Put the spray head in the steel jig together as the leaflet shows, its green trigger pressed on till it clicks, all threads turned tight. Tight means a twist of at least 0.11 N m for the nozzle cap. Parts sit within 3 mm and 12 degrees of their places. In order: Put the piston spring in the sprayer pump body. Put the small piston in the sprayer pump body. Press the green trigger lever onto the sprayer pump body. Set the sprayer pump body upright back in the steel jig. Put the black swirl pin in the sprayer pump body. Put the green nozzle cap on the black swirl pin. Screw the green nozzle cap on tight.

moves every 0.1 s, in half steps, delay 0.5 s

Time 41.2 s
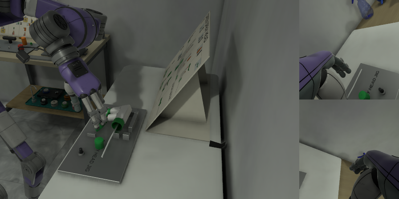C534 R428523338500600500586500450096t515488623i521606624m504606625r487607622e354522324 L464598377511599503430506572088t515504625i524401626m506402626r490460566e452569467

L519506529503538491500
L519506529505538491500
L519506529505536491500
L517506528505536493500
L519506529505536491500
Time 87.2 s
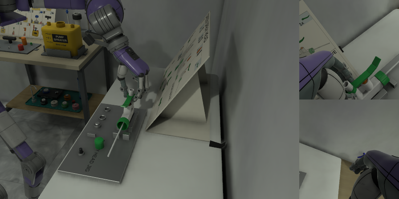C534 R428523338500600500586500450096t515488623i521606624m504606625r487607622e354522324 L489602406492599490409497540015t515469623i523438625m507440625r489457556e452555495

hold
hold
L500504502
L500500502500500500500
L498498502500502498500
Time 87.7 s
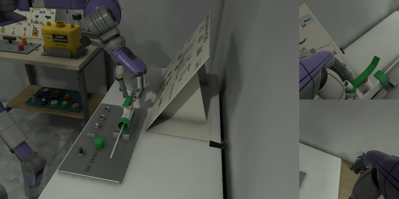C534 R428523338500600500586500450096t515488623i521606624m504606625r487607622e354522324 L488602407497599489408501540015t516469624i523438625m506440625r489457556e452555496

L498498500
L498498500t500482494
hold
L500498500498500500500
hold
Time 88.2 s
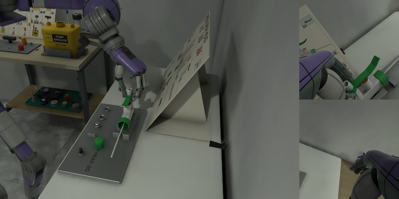C534 R428523338500600500586500450096t515488623i521606624m504606625r487607622e354522324 L488602407498599489409502540015t516469624i523438625m506440625r489457556e452555497

L500500500
hold
L506500499503502506500
L512500496506504513500
L512500496506502513500
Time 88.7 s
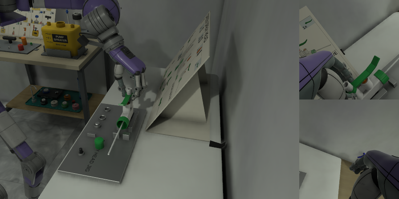C534 R428523338500600500586500450096t515488623i521606624m504606625r487607622e354522324 L488601407498599488409503541015t515469624i523438625m506440625r489457556e452555497

L506500497
L502500500500500502500e501492496
hold
L502502500
L502504500
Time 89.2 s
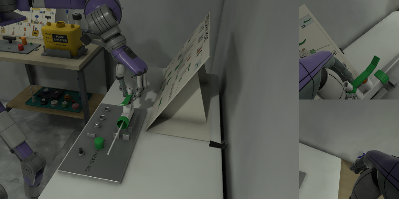C534 R428523338500600500586500450096t515488623i521606624m504606625r487607622e354522324 L489601407494599490409499542015t515469624i523438625m506440625r489457556e452555496

L502502500
hold
L500502500500500498500
L498504500499500496500t500483495m500509496
L492506503499500492500
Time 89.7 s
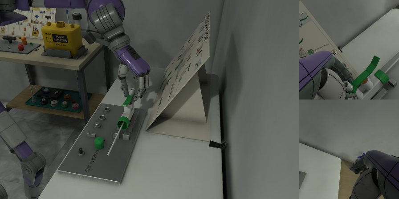C534 R428523338500600500586500450096t515488623i521606624m504606625r487607622e354522324 L490601406491599491410495543015t515469624i523438625m506440625r489457556e453554495

L490504504498500490500
L494502501
L498500500
hold
L500500500
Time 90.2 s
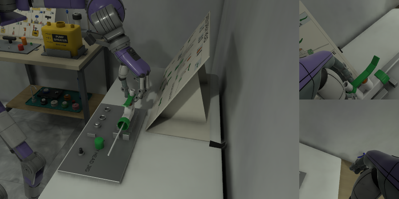C534 R428523338500600500586500450096t515488623i521606624m504606625r487607622e354522324 L490602406492599491410496543015t515469624i523438625m506440625r489457556e453554495

hold
L498500500502498498500
L498500500502496498500
L498502500502496498500
L498504500502496498500
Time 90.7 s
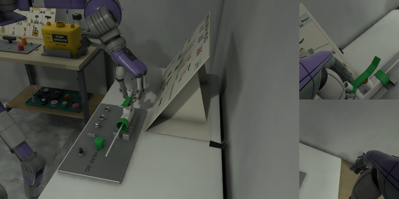C534 R428523338500600500586500450096t515488623i521606624m504606625r487607622e354522324 L489603407496599491410501543015t515469624i523438625m507440625r489457556e452555496

L498508498504498497500
L497508496
L500506498502500500500
L500502500502500500500
hold
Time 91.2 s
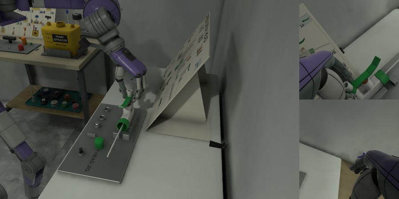C534 R428523338500600500586500450096t515488623i521606624m504606625r487607622e354522324 L488603407497600491409501541015t515469624i523438625m507440625r489457556e452555496

Lt501482494i499508498
hold
L500504498502500500500
L500508498504500499500
L499510496504500499500
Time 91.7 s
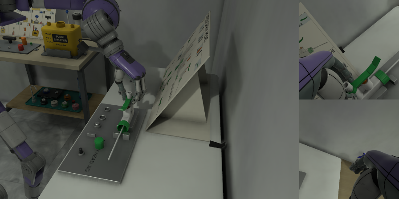C534 R428523338500600500586500450096t515488623i521606624m504606625r487607622e354522324 L488604407499600494408502540015t515469624i523438625m507440625r489457556e453555495

L499508496504500499500
L500508498
L500506500502500500500
L498504500
hold
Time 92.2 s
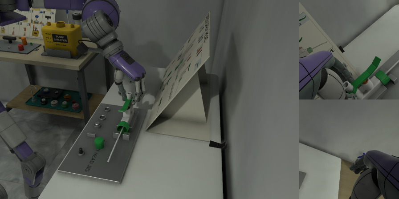C534 R428523338500600500586500450096t515488623i521606624m504606625r487607622e354522324 L488605406499600495408501540015t515469624i524438625m507440625r489457556e453555494

hold
hold
Lt500491498i499504499m500505498
Lt500501500i500501500m500501500
Li500499500m500499500
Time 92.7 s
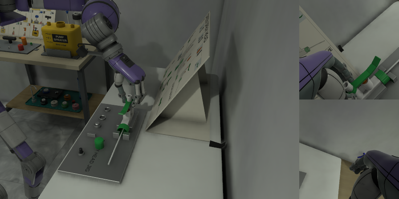C534 R428523338500600500586500450096t515488623i521606624m504606625r487607622e354522324 L488606406500600497408501540015t515469624i524438625m507440625r489457556e453556492

Lt500501500i500498500m500498500
Lt500501500i500497500m500497500
L500502500t500502500i500497500m500497500
Lt500506500i500495500m500492500r500501504
Lt500504500m500494500r500501505
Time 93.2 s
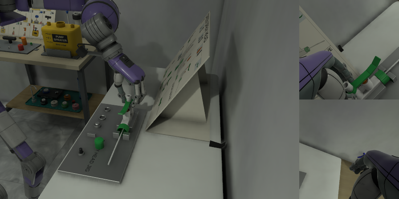C534 R428523338500600500586500450096t515488623i521606624m504606625r487607622e354522324 L488606406500600497408501540017t515470624i524438625m507439625r489457556e453556492

Li500497500r501501505
Lr501501505
L500488500r500501504
L500464500502500500500r500501504
L497444494
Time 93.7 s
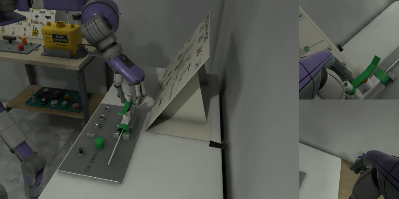C534 R428523338500600500586500450096t515488623i521606624m504606625r487607622e354522324 L488607406500600497408501540025t515474624i524434625m507434626r489457557e453556492

L492434487502498500500e505464483
L476448467t500495500i500505500m500506500
L454474441504498499500
L439496421i500505500
L433504412502498500500t501497499m499503499
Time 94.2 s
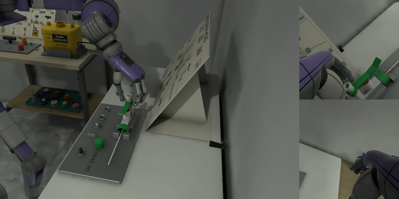C534 R428523338500600500586500450096t515488623i521606624m504606625r487607622e354522324 L488604406500600498408500540031t515476624i524431625m507430626r490459565e453555492

L436510415500496500500t502484496i499508498m499508497r500500498e498500413
L434520416t500499500i500501500m500501500r500501500e493502410
L439534423500498500500t501490497i499506498m500505498r500500499e489512417
L442554430500498500500t499507502i501496501m500496501r500500501e485528421
L454558443e484530436
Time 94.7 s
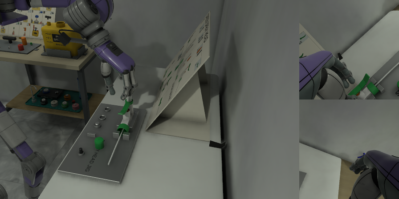C534 R428523338500600500586500450096t515488623i521606624m504606625r487607622e354522324 L479594395500600500408500539021t515472624i524435625m507436626r490459566e455550481

L464554455500498500500
L477532471
L488516488
hold
hold
